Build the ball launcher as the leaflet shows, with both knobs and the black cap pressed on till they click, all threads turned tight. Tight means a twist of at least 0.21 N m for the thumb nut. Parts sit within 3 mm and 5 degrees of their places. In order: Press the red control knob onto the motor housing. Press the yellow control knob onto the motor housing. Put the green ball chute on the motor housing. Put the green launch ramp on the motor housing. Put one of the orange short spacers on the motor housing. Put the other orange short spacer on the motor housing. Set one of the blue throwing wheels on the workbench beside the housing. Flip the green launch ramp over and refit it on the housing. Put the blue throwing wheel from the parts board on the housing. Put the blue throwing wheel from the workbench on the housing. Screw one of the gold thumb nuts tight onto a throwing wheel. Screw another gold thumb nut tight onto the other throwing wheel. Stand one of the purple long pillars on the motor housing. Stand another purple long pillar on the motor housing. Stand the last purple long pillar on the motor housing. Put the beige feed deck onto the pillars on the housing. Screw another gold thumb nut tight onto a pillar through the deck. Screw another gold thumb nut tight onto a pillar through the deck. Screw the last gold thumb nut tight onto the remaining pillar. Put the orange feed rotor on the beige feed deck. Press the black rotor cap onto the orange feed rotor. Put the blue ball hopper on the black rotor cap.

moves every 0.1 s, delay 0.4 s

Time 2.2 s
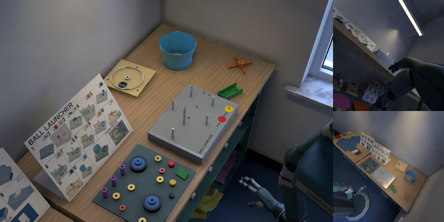C547 R587873479437554556468416544096t515488623i521606624m504606625e615783457

hold
R505501505500503500500
R513502513499508499500
R522502521499513499500
R530501527499517499500
R535501530499519499500
R539501530498520499500
R541501529498520499500
R543500528497521499500
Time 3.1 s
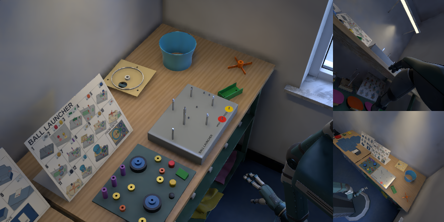C547 R594874485445555563473417549096t515488623i521606624m504606625e618783459

R545500525497520498500
R546500523496520498500
R547501521495520499500
R547501518495519499500
R544500515495517499500
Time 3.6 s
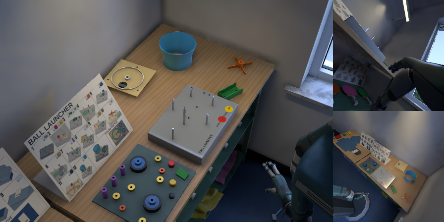C547 R614874500470559575490420559096t515488623i521606624m504606625e628782467

R540499511494515499500
R500500500500500500500
hold
hold
hold
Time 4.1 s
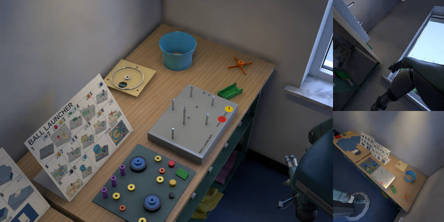C547 R637875509494565575508425566096t515488623i521606624m504606625e640778476

hold
hold
hold
hold
hold
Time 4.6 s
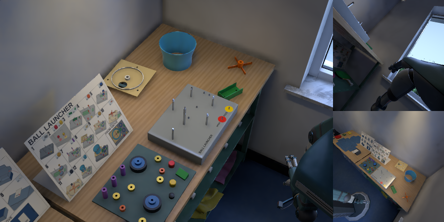C547 R635875508493565576507424565096t515488623i521606624m504606625e640778476

hold
hold
hold
hold
hold
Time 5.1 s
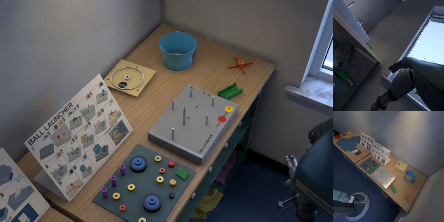C547 R635875508493565576507424565096t515488623i521606624m504606625e640778476

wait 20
R500500501
R500500500
hold
hold
hold
hold
hold
hold
hold
hold
hold
hold
hold
hold
hold
hold
hold
hold
R502501502500501500500
R511507514498504500500
R519513524496507500500
R516510520496506500500
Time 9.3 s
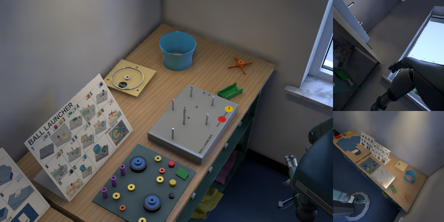C547 R635875508493565576507424565096t515488623i521606624m504606625e640778476

R508504508
hold
hold
R502489501493501500500
R504477502485501501500
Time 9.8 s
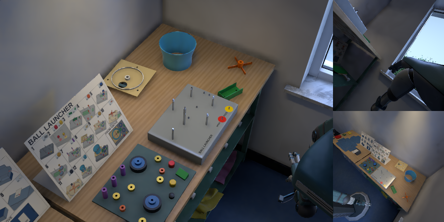C547 R640879515497568574511427567096t515488623i521606624m504606625e643778476

R504470504481501501500
R504469504480501501500
R502463503480501501500
R499456503480500501500
R493455503480498501500
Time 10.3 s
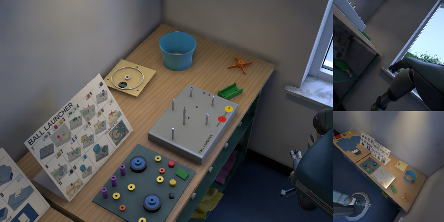C547 R642873515498577564513437576096t515488623i521606624m504606625e644770486

R488459503481496501500
R484462504483494499500
R482463506485491497500
R477464510486489496500
R472464514487488496500
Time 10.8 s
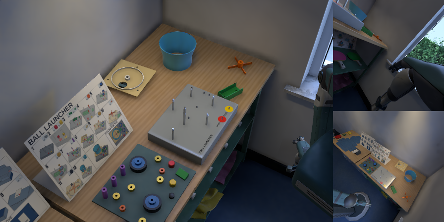C547 R641854515496594534513467593096t515488623i521606624m504606625e646739509

R465465518489487497500
R460467519491486497500
R457470518493486498500
R455472516495487498500
R454476512498488499500
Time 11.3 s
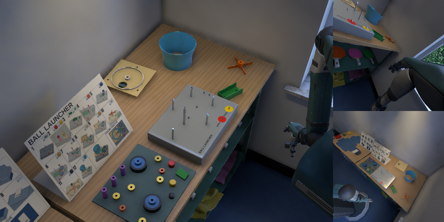C547 R630836519498600509495491599096t515488623i521606624m504606625e636706516

R456480507499489500500
R462485501500490500500
R470490498500492500500
R482495497
hold
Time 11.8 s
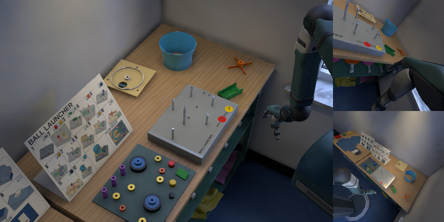C547 R609822527500600500472500596096t515488623i521606624m504606625e619683510

hold
R499500500500500500500
hold
R500500500
Ri501500500m501500500
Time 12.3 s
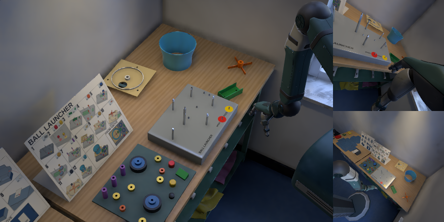C547 R599818527500600500463500593096t515488623i521606624m504606625e611678505

Ri502500500
Ri502500500m502500500
hold
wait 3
R492497497500498500500t500505501i501493501m500494500
R484493494500495500500t500511501i501485501m500488500
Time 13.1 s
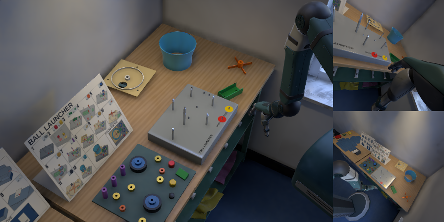C547 R599818527500600500463500593096t515488623i523606624m506606625e611678505

R473493490500492500500t500514501i500486501m500488500
R464495486500490500500t500513500i500489500m500488500
R454498484500488500500t500512500i500489500m500488500
R449499482500486500500t500512500i500489500m500488500
R447501480500486500500t500506500i500496500m500489500
R446502480500486501500t500504500i500496500m500495500
R446504479500487501500t500503500m500496500
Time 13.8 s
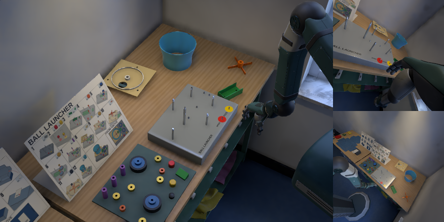C547 R589816523500600500454500589074t515502624i524590626m506593625e604675501

R446504479500487501500t500503500
R446505479500488500500i500498500m500498500
R447506480500488500500t500508499i500495499m500495499
R447508480500489500500t500501500i500499500m501500500
R447509479500490501500i500501500m500501500
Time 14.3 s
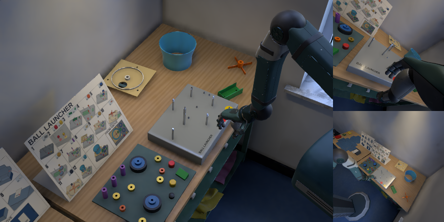C547 R563817514500600500434500575051t515513624i524579626m506579625e588676491

R447511479500490501500
R450512480500491500500m500501500
R456514483500492500500
R463516485500494501500
R474518489500496501500
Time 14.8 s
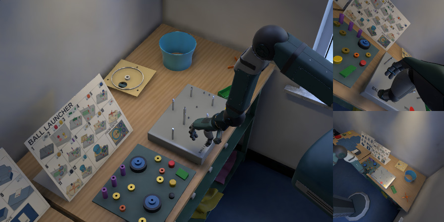C547 R536821504500600500420500560045t515517624i524577625m507577625e575682480

R484517493
R493514497500499500500
R498509499
R500505499
R499502500
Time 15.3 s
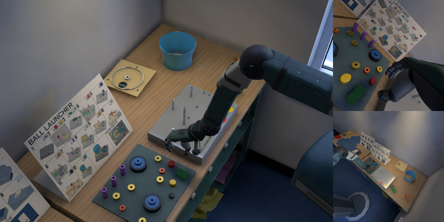C547 R516828497500600500413500549047t515516624i524578625m507578625e568692472

hold
hold
R501500500
hold
R500501500t500505500i500495500m500495500
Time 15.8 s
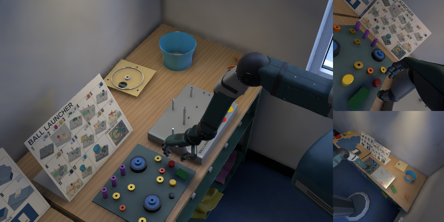C547 R514833496500600500412500548047t515516624i524578625m507578625e566697471

R494511500500499500500
R489521500t500505500i500495500m500495500
R491525500t500504500i500495500m500495500
R496523500t500504500i500495500m500495500
R499517500501500501500t500504500i500495500m500495500
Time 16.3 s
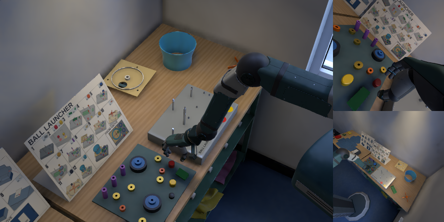C547 R514833496500600500412500548042t515518624i524575625m507575625e566697471

R500510500t500504500i500495500m500495500
R500504500t500505500i500495500m500495500
R500501500500500500500t500505500i500495500m500495500
Rt500505500i500495500m500495500
Rt499500500i500499500m500495500
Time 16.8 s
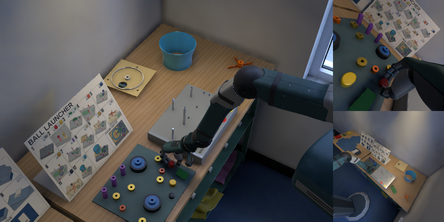C547 R510844496500600500412500547028t515524625i524568625m506568625e566709471

Rt500508498i499496499m500497499
Rt501516495i499493497m500495497
Rt502520494i499491497m499494496
R500499500t502515496i499493498m499494497
R500494500t502515496i498491498m499493498
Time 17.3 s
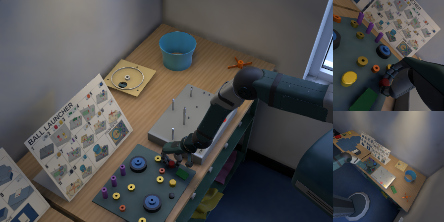C547 R510845496500600500412500547021t515526625i524563626m507562626e566710471

R501488501t502516496m500493498
R503478504500501500500i498491497
R508470507500502500500t502517495m500493497
R516462515500504500500t502518495i498490497m500492497
R524460523500506500500t502520494m500492496
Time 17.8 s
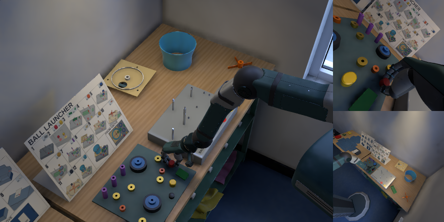C547 R510843496500600500412500547018t515529624i524563626m506562625e566709471

R531463530500508500500t502522493i498489496m500491496
R535468535500510499500t502521493
R538473538499511499500
R540478539500511499500
R542483541500512500500
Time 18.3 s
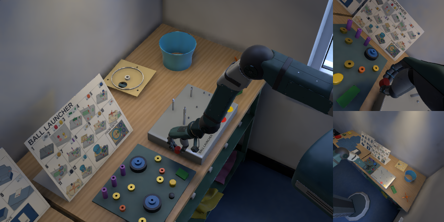C547 R518826503499600501415499553018t515529624i524563626m506562625e569693474

R543487542500512500500
R544492543500512499500
R544496543500512499500
R544502543500512500500
R543508541500512500500
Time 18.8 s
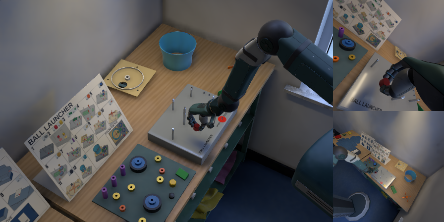C547 R537815522499600500427499569018t515529624i524562625m506562625e580679484

R537516535500510500500
R529522528500507500500
R519525517501504499500
R510523509501502500500
R504517503
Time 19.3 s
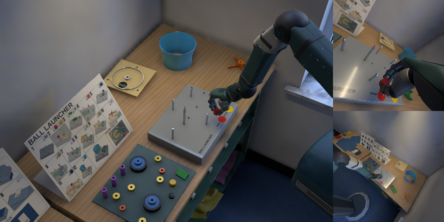C547 R558815542499600500444500583018t515529624i524562625m506562625e594679496

R502511502
R501506501500500500500
hold
hold
hold
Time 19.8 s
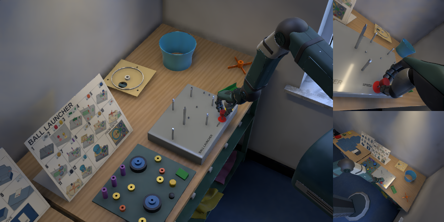C547 R565826549500600500448500586018t515529624i524562625m506562625e597689502

R500501500
R500503500499500499500
R501505500
R500505500
R500505500
R500505500
R500505500
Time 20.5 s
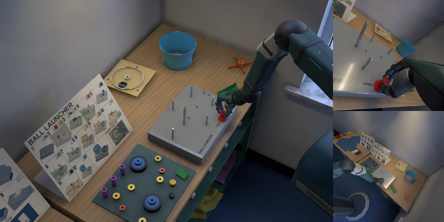C547 R565827549500600500448500586018t515529624i524562625m506562625e597691502

R500505500
R500505500
R500505500
R500505500
R500506500
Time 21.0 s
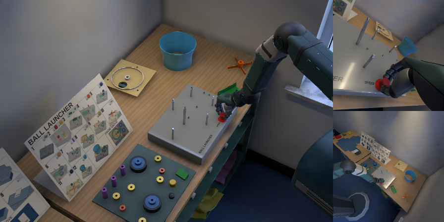C547 R565830549501600499448501586018t515529624i524563625m506562625e597694503

R500506500
R500505500
R501505500
R500500500
hold
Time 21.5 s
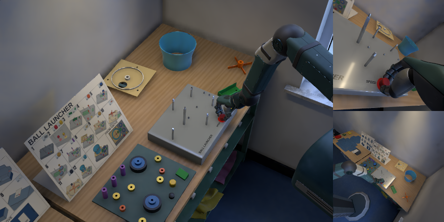C547 R565833549501600499448501586018t515529624i524563625m506562625e597696503

R500500500
hold
hold
hold
R501501500
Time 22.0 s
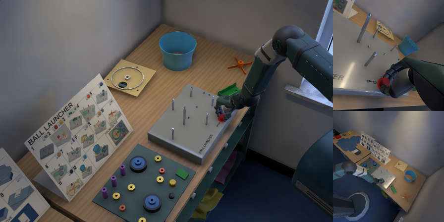C547 R565833549501600499448501586017t515530624i524562625m506561625e597697503

R501503500499500500500
R501504500
hold
hold
R501505500t503524491i498487496m499490496
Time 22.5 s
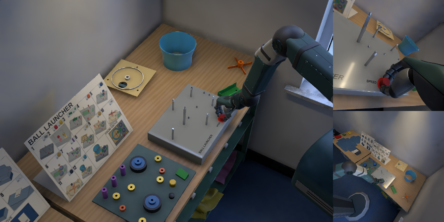C547 R565833549501600499448501586017t515530624i524562625m506561625e597697503

R501507499t504528489i498485495m499488495
R501508499t504529489m499487495
R501510500t504528489
R501512500
R501514500
R501515500
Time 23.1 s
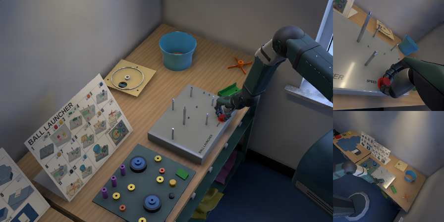C547 R565834549501600499448501586016t515531624i524562625m506561624e597697503

hold
R501515499
R501514499
R501511499
R501506499499500499500
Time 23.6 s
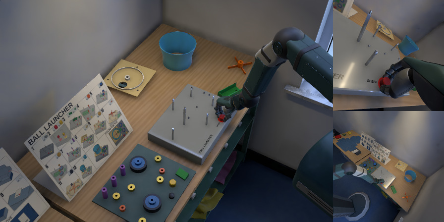C547 R565834549500600500448500586015t516530624i525561625m505559624e597698503

R501503499
R501500500
R501499500
R501499500
hold
R500501500
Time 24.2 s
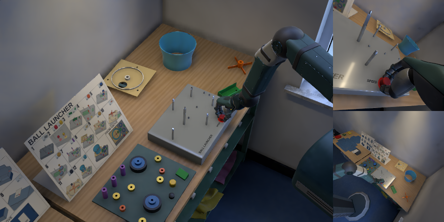C547 R565834549501600499448501586015t516530624i525561625m505559625e597698503

hold
hold
hold
hold
Rt501515496i498492498m500494497
Rt500499500i500499500m500499500
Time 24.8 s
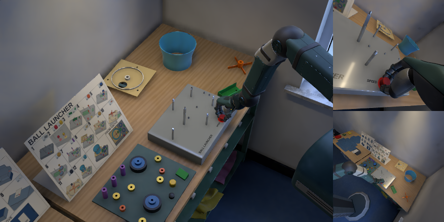C547 R565834549501600499448501586015t516530624i525562625m505560625e597697503

Rt500498500i500502500m500502500
Rt500497500i500504500m500504500
Rt500491500i500510500m500512500
Rt500490500i500512500m501515500
Rt500494500i499510500m501510500
Rm501503500
Rt499501500i498503499
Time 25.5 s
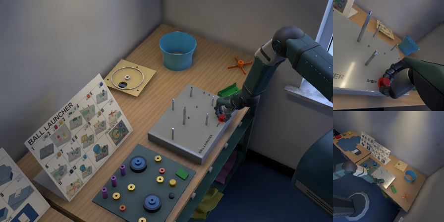C547 R565834549501600499448501586020t516527624i525564625m505562625e597697503

hold
R501495499i500499500m500499500
R502487498i501497501
R506480492
R512479481
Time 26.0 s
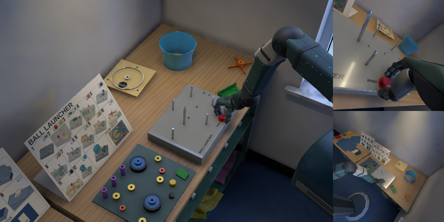C547 R565834549501600499448502586041t516520624i524576625m506574625e597697503

R518483472i500499500
R522490466
R520497468
R516503475
R510505484
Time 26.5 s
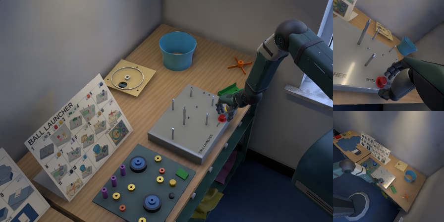C547 R568828545501600499448501586038t515520624i524574626m506573625e598690502

R505504493
hold
hold
hold
Rt500499500i499501500
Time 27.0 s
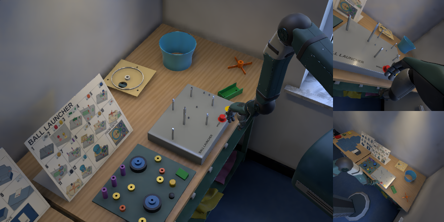C547 R576826531501600499449501586038t515520624i524574626m506573625e599685502

Rt500492502i498509502m499492496
Rt500481501i496518501m499478480
Rt500474500i495526499m500472461
Rt501476497i495522497m500481457
Ri495513497
Ri497505498m501499489
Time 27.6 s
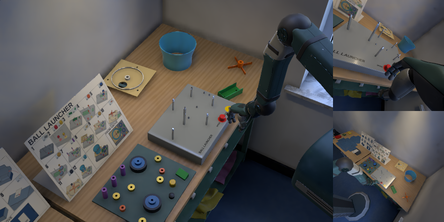C547 R577826531501600499449502586043t515516625i523580627m506568622e599685502

Rt500497499m500500496
Rm500500498
hold
hold
hold
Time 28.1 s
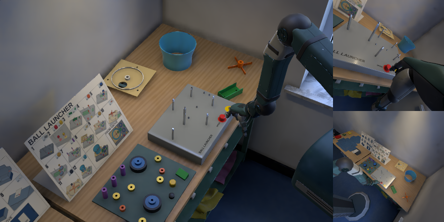C547 R577826531501600499449502586070t516489623i516605624m506544576e599685502

R499499499t500502501i500498501
R494497494500499500500t500518502i500487501
R487494488500497501500t500517502
R477495480499496502500t500513500i500489500
R469497472498496504500t500508499i500490499
R462500466497497506500t500510500i500489500
R458502462497498508500t500506500i500495500
R456504460496498508500t500505500i500495500
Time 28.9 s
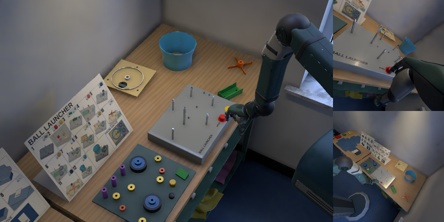C547 R573825528500600499446501584049t515503625i516591626m506544574e597684500

R455506460495498508500t500503500
R455506460495498508500
R455507460495498508500t500501500i500498500
R456508460494497507500t500508499i500491499m500500498
R455509460494496506500t500502500i500497500m501500500
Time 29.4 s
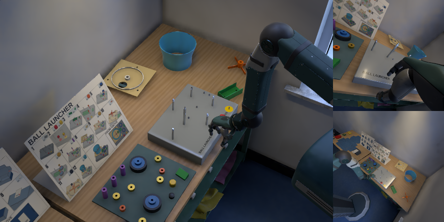C547 R553825510489599493442500582034t515513624i516580625m506544574e584685490

R455509460495495505500i500502500
R456510460496494504500t500497500m500500501
R461511464498492502500i499503500
R466511469499492501500t500499500
R475512477500494501500
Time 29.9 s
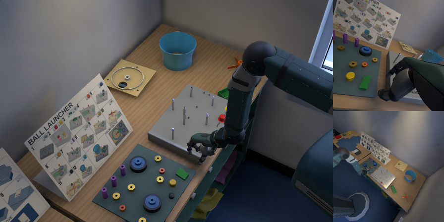C547 R530830490478596483438500579026t515518624i516574625m506544574e570691476

R483512484500496501500
R492511491
R497508496500499500500
R499505499
hold
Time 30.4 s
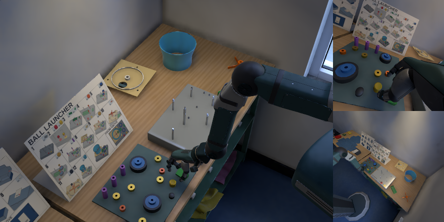C547 R513835475478595478429500571030t515516624i515578625m506544574e562699464

R500501500
hold
hold
hold
R500506501t500505500i500495500
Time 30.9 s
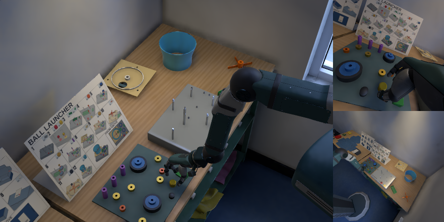C547 R512839474479595477428501570030t515516624i515578625m506544574e562703462

R500512502
R500515501t500505500
R500513501t500504500i500496500
R501509500t500504500i500496500
R501505500t500504500i500496500
Rt500504500i500496500
R500501500t500504500i500496500
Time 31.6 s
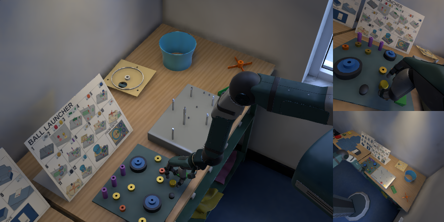C547 R512843474479595477428501570023t515520624i515573625m506544574e562707462

Rt500504500i500496500
Rt500505500i500496500
Rt500505500i500496500
R500499501t500501500i500499500
R500494501t500507498i501493498m500500499
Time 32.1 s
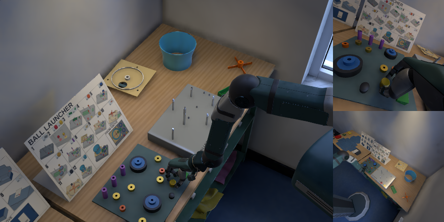C547 R512845474479595477428500570015t515526625i515568625m506544574e562710462

R502488502t501513496i502486496m500500497
R508482507500502501500t502518494i503482494
R516478514500504501500m500500497
R526477523500507500500t501518494i502481494m500500497
R534478531500509500500t501519494i502480493m500500497
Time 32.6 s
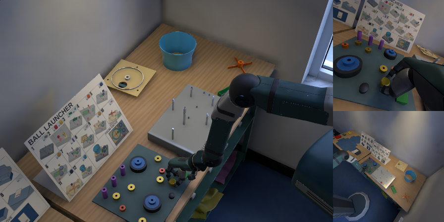C547 R512844474478595478428500570010t515529625i515565625m506544574e562709462

R539481537500511499500i503480493m500500497
R540484540500512499500m500500497
R539487542500512500500m500500497
R539489543500513500500
R538491545500513499500m500500497
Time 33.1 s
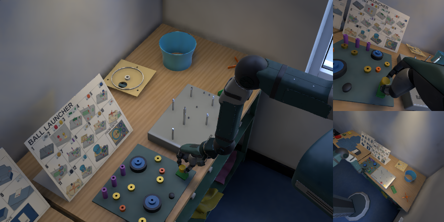C547 R523833485475595480437499577008t516531624i515564625m506544569e565698469

R537492547500513499500
R536493548500513500500
R535494549501513500500m500501499
R533495550501513500500
R532496551500512499500
